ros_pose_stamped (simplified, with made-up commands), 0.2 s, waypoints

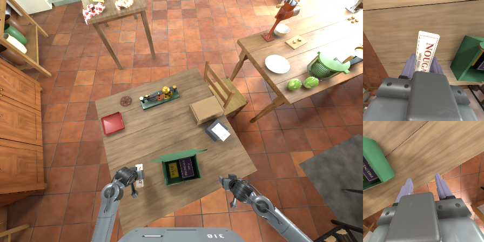R 182 -264 137, 21 0 -98, 1 -100 0, 60. L 200 257 116, 0 0 -100, 15 -99 0, 41. Base. Head 0 69. Camera 216 0 986, 36 0 -93, 0 -100 0
right_pose: {position: {x: 0.1818, y: -0.2640, z: 0.1369}, orientation: {x: -0.994, y: -0.003, z: -0.106, w: 0.002}}
right_gripper: {position: 0.0597}
left_pose: {position: {x: 0.1998, y: 0.2574, z: 0.1158}, orientation: {x: -0.997, y: -0.073, z: -0.001, w: 0.001}}
left_gripper: {position: 0.0407}
base: {forward: 0.0000, left: 0.0000, turn_left: 0.000}
head: {pan: -0.001, tilt: 1.199}

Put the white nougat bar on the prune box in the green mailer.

right_pose: {position: {x: 0.1817, y: -0.2640, z: 0.1359}, orientation: {x: -0.994, y: -0.003, z: -0.107, w: 0.002}}
left_pose: {position: {x: 0.1897, y: 0.1774, z: 0.1258}, orientation: {x: -0.995, y: -0.096, z: -0.001, w: 0.000}}
left_gripper: {position: 0.0379}
base: {forward: 0.0005, left: 0.0004, turn_left: -0.001}
head: {pan: 0.002, tilt: 1.199}
